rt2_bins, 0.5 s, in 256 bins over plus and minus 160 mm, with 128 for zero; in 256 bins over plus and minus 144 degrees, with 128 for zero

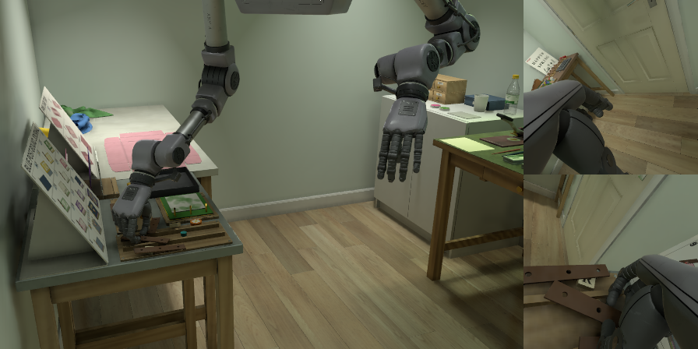R 313 -284 11, 0 1 -100, 100 8 0, 9, tips 15 28 109, 22 60 110, 5 44 69, -11 40 61, -27 37 55. L 217 314 266, 0 0 -100, -100 0 0, 96, tips 15 12 123, 26 -105 124, 5 -106 125, -16 -106 122, -40 -102 103. Base. Camera 1219 491 595, -85 -40 -33, -43 90 0

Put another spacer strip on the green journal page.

0 128 128 136 128 128 128 255 128 128 128 128 128 128 128 128 124 128 129 125 128 129 125 128 128 128 128 128 128 0 128 128 128 128 128 128 128 128 128 128 128 128 128 128 128 128 128 128
